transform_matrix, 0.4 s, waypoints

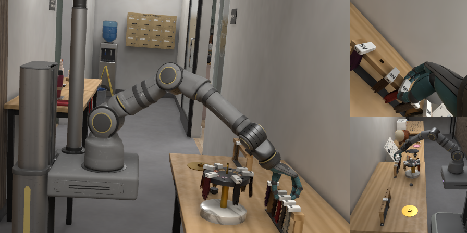R 612 -215 119, 9 0 -100, 100 0 9, 33, tips 13 15 105, 18 61 106, 3 61 106. Base. Camera 146 -1509 594, 9 98 -19, 99 -8 8
matrix: 0.004 0.996 0.085 0.612 1.000 -0.005 0.003 -0.215 0.004 0.085 -0.996 0.119; gripper: 0.033; thumb: 0.013 0.015 0.105; index: 0.018 0.061 0.106; middle: 0.003 0.061 0.106
base: 0.000 0.000 0.000

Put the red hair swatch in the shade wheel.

matrix: 0.004 0.996 0.085 0.606 1.000 -0.005 0.003 -0.219 0.003 0.085 -0.996 0.146; gripper: 0.017; thumb: 0.014 0.031 0.102; index: 0.017 0.052 0.104; middle: 0.004 0.055 0.104
